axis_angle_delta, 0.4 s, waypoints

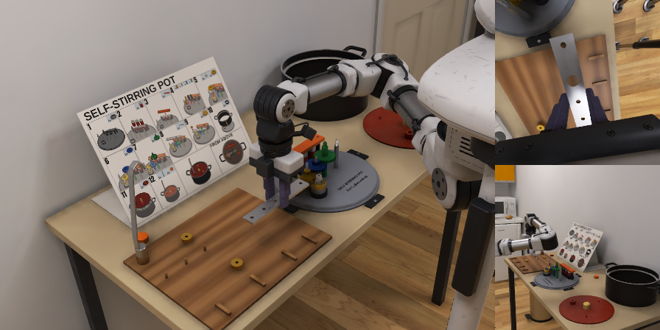R 543 208 122, 0 1 -100, -99 -13 0, 29. Base. Camera -193 831 835, 67 -50 -54, -63 -78 -6

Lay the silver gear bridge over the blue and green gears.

position: 6.2 -13.7 1.7; rotation: -0.98 0.16 -0.12 0.2; gripper: 2.0
base: 0.0 0.0 0.0
